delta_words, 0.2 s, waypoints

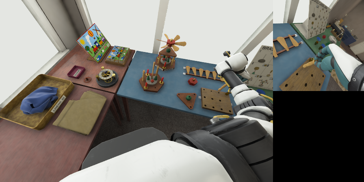R 649 561 455, 10 100 -1, 99 -10 7, 0, tips 15 38 124, 24 54 125, 7 53 125, -10 41 58, -22 41 52. Base. Camera 732, 0 83 55, 100 0 0

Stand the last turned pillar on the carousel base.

R left 43 up 9 away 11 tipnear 2 ccw 1 close 1t501506498i499496499m500498499r499501499l500500500 B500500500
